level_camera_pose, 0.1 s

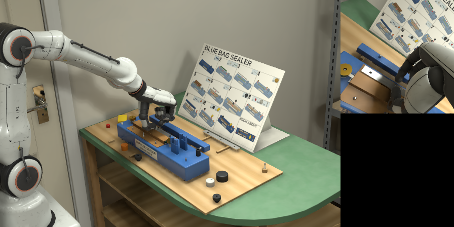R -89 879 1676, 2 100 2, 80 -3 60, 4, tips 24 47 155, 26 82 157, 9 64 91, -15 60 81, -31 59 74. Base. Camera 960, -2 44 90, 100 5 0
R478720669502600502580497560004t500500500i500500500m500500500r500500500l500500500 B500500500

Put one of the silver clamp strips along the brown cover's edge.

R478720669502600502580497560009t500496500i499504500m500500501l501500500
